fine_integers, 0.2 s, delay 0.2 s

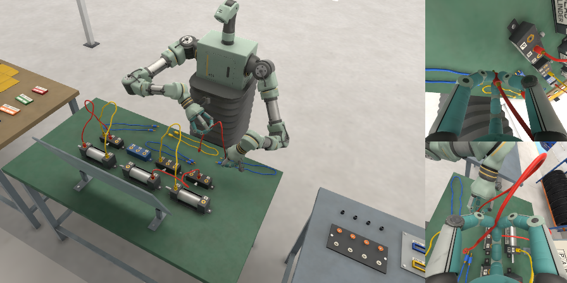R 431 110 281, 22 82 -54, 97 -25 2, 6, tips 0 -12 132, 8 6 132, -9 7 131. L 425 207 94, 6 -45 -89, 94 -28 21, 9, tips 0 12 145, 10 -5 145, -12 -8 146. Base. Camera 1346 515 1234, -65 -27 -71, -44 90 6
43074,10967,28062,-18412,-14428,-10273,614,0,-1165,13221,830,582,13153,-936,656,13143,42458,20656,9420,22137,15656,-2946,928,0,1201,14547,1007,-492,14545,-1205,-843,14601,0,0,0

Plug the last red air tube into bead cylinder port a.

45177,6770,28030,-17971,-11989,-12561,0,0,-845,12993,456,286,12897,-540,356,12844,53516,21707,13558,22296,16980,-1864,2353,0,-1358,12846,-2087,1013,12044,1804,1349,11901,0,-14,1
